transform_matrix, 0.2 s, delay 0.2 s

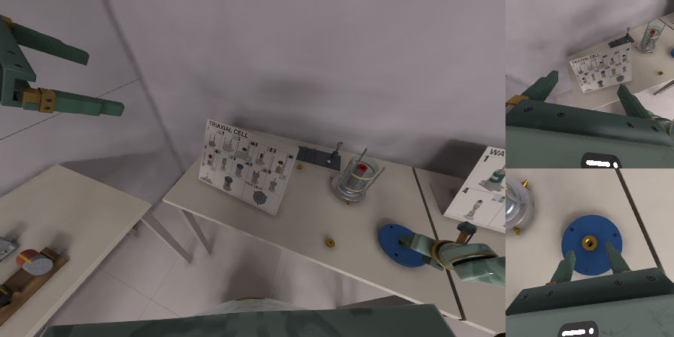R 278 -548 937, 46 -32 -83, -55 -83 1, 56. L 396 230 1412, 69 -45 -57, -71 -59 -40, 110. Base. Camera 108 -4 1512, 68 -3 -73, -4 -100 0
right matrix: 0.698 -0.552 0.457 0.278 -0.453 -0.834 -0.316 -0.548 0.555 0.014 -0.832 0.937; gripper: 0.056
left matrix: 0.154 -0.707 0.691 0.396 -0.673 -0.587 -0.451 0.230 0.724 -0.395 -0.566 1.412; gripper: 0.110
base: 0.000 0.000 0.000

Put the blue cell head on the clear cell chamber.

right matrix: 0.698 -0.553 0.456 0.279 -0.454 -0.833 -0.316 -0.549 0.555 0.014 -0.832 0.932
